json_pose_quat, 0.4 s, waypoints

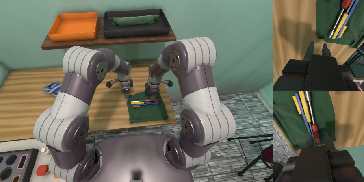R 398 -140 817, 0 0 -100, 100 0 0, 39. L 428 19 821, 0 1 -100, -100 -10 0, 31. Base. Head -6 56. Camera 13 -7 1460, 55 -5 -83, -10 -100 0
{"right": {"position": [0.398, -0.140, 0.817], "rotation": [0.002, -0.707, -0.708, -0.001], "gripper": 0.039}, "left": {"position": [0.428, 0.019, 0.821], "rotation": [0.001, -0.741, 0.672, 0.004], "gripper": 0.031}, "base": [0.000, 0.000, 0.000], "head": [-0.099, 0.980]}

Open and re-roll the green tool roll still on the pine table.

{"right": {"position": [0.437, -0.164, 0.817], "rotation": [-0.004, -0.706, -0.708, -0.002], "gripper": 0.027}, "left": {"position": [0.430, 0.012, 0.819], "rotation": [0.001, -0.798, 0.602, 0.005], "gripper": 0.040}, "head": [-0.097, 0.979]}
